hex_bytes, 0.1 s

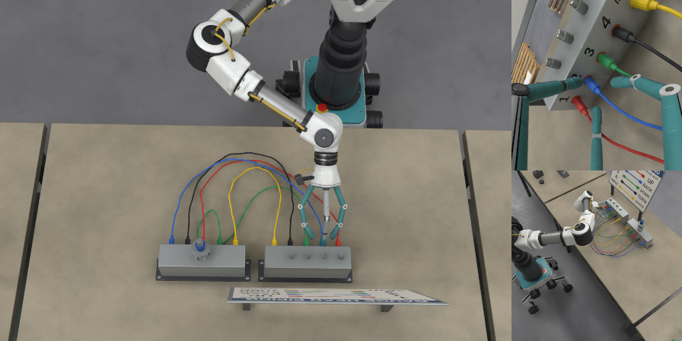R 209 1646 591, 0 66 -75, 0 75 66, 46, tips 0 -30 200, 25 15 199, -26 15 199. Base. Camera 1703, 2 90 43, 100 -2 0

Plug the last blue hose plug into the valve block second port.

8007C872B800800800B85800800800800800800800800800800800800
